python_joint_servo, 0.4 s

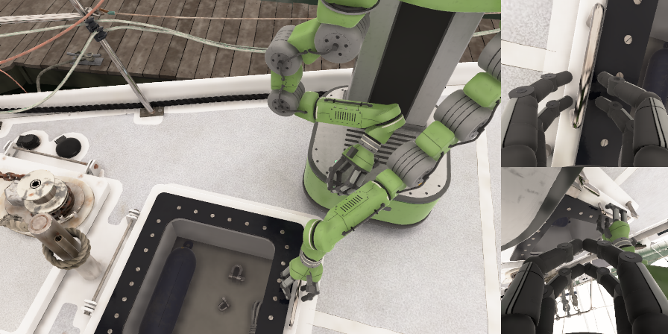R joints -82 -54 44 112 65 153 144, 272 -120 291, 66 -39 -65, 68 67 30, 0, tips 18 -8 146, 18 5 146, -18 6 146, -18 -7 145. L joints -42 31 7 40 151 69 -51, 542 -173 105, 34 -11 -93, 17 -97 18, 30, tips 18 23 147, 18 -23 147, -18 -23 147, -18 23 147. Torso joints 110. Camera 935 -196 1315, -55 -16 -82, -26 97 -1
right.servo_j([-1.424, -0.939, 0.767, 1.955, 1.130, 2.662, 2.508])
right.gripper.move(0.000)
right.move_thumb(0.018, -0.008, 0.146)
right.move_index(0.018, 0.005, 0.146)
right.move_middle(-0.018, 0.006, 0.146)
right.move_ring(-0.018, -0.007, 0.145)
left.servo_j([-0.739, 0.536, 0.121, 0.701, 2.637, 1.201, -0.897])
left.gripper.move(0.030)
left.move_thumb(0.018, 0.023, 0.147)
left.move_index(0.018, -0.023, 0.147)
left.move_middle(-0.018, -0.023, 0.147)
left.move_ring(-0.018, 0.023, 0.147)
torso.move(0.110)

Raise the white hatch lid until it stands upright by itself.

right.servo_j([-1.424, -0.935, 0.771, 1.950, 1.129, 2.665, 2.504])
right.move_thumb(0.018, -0.006, 0.145)
right.move_index(0.018, 0.001, 0.145)
right.move_middle(-0.018, 0.002, 0.144)
right.move_ring(-0.018, -0.004, 0.144)
left.servo_j([-0.740, 0.537, 0.120, 0.698, 2.636, 1.201, -0.902])
left.gripper.move(0.024)
left.move_thumb(0.018, 0.019, 0.147)
left.move_index(0.018, -0.019, 0.147)
left.move_middle(-0.018, -0.019, 0.147)
left.move_ring(-0.018, 0.019, 0.147)
